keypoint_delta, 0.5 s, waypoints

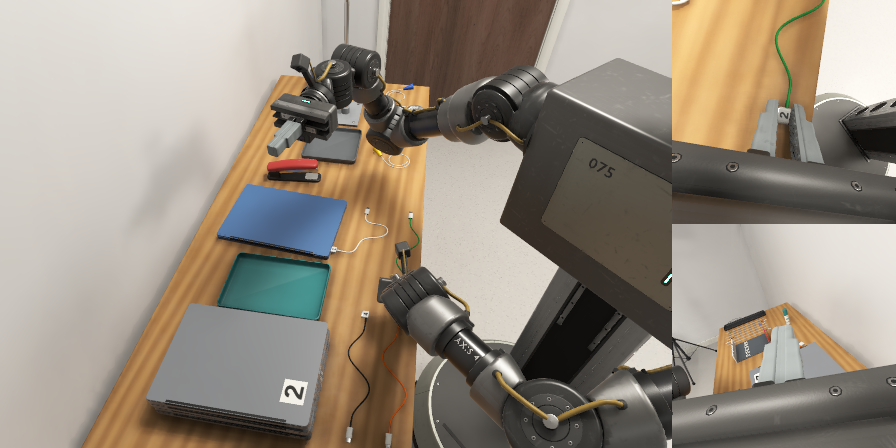R -102 441 607, -46 7 -88, -88 4 47, 0. L 145 779 559, 11 77 63, 99 0 -17, 14. Camera 794, 0 72 70, 100 0 0

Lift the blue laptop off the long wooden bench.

R499500500501500501501500501 L479497483486499503512499498
